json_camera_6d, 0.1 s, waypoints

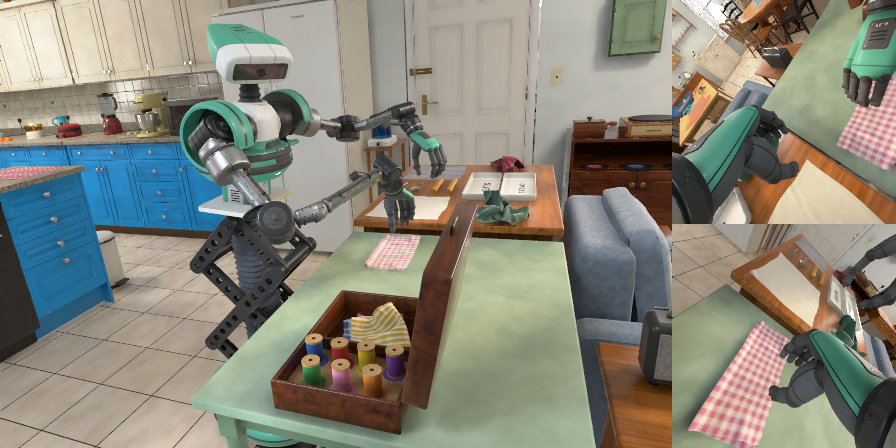R 178 2 1410, 9 94 31, 36 -33 87, 48, tips 15 15 124, 21 78 126, 4 78 125, -13 79 121, -28 81 110. L 295 -168 1531, 9 94 32, -63 -20 75, 48, tips 15 -16 124, 21 -78 125, 4 -78 125, -13 -79 122, -27 -80 109. Base. Camera 564, -9 -94 -32
{"right": {"position": [0.178, 0.002, 1.410], "rotation": [-0.929, -0.035, 0.369, 0.359, -0.325, 0.875], "gripper": 0.048, "thumb": [0.015, 0.015, 0.124], "index": [0.021, 0.078, 0.126], "middle": [0.004, 0.078, 0.125], "ring": [-0.013, 0.079, 0.121], "little": [-0.028, 0.081, 0.110]}, "left": {"position": [0.295, -0.168, 1.531], "rotation": [-0.774, 0.266, -0.575, -0.628, -0.199, 0.753], "gripper": 0.048, "thumb": [0.015, -0.016, 0.124], "index": [0.021, -0.078, 0.125], "middle": [0.004, -0.078, 0.125], "ring": [-0.013, -0.079, 0.122], "little": [-0.027, -0.080, 0.109]}, "base": [0.000, 0.000, 0.000]}

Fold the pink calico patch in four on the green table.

{"right": {"position": [0.183, 0.042, 1.442], "rotation": [-0.928, -0.032, 0.371, 0.361, -0.322, 0.875], "gripper": 0.048, "thumb": [0.015, 0.015, 0.124], "index": [0.021, 0.078, 0.126], "middle": [0.004, 0.078, 0.125], "ring": [-0.013, 0.079, 0.121], "little": [-0.028, 0.081, 0.110]}, "left": {"position": [0.294, -0.168, 1.531], "rotation": [-0.775, 0.259, -0.577, -0.628, -0.205, 0.751], "gripper": 0.048, "thumb": [0.015, -0.015, 0.124], "index": [0.021, -0.078, 0.125], "middle": [0.004, -0.078, 0.125], "ring": [-0.013, -0.079, 0.122], "little": [-0.027, -0.081, 0.109]}, "base": [0.000, 0.000, 0.000]}
